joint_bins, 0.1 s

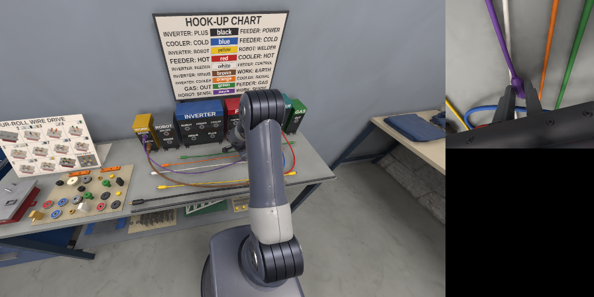R joints -1 50 88 -31 41 99, 543 -66 28, 9 -34 -94, 96 27 0, 18. Torso joints 574. Base. Head -8 48. Camera 20 142 718, 66 -9 -74, -14 -99 0

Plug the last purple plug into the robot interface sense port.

122 119 128 133 133 117 0 128 128 128 128 128 128
